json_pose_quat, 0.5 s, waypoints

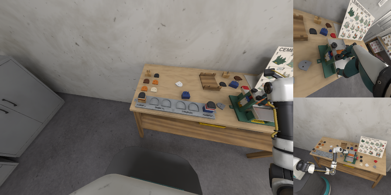R 497 -511 158, 0 0 -100, 73 -69 0, 43, tips 15 21 124, 25 80 126, 7 77 126, -10 40 66, -21 39 59. Base. Camera 108 9 578, 59 13 -80, 19 -98 -2
{"arm": {"position": [0.497, -0.511, 0.158], "rotation": [0.001, 0.919, 0.395, 0.000], "gripper": 0.043, "thumb": [0.015, 0.021, 0.124], "index": [0.025, 0.080, 0.126], "middle": [0.007, 0.077, 0.126], "ring": [-0.010, 0.040, 0.066], "little": [-0.021, 0.039, 0.059]}, "base": [0.000, 0.000, 0.000]}

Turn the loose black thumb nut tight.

{"arm": {"position": [0.495, -0.482, 0.158], "rotation": [-0.001, 0.919, 0.394, -0.002], "gripper": 0.034, "index": [0.023, 0.068, 0.124], "middle": [0.006, 0.073, 0.126]}}
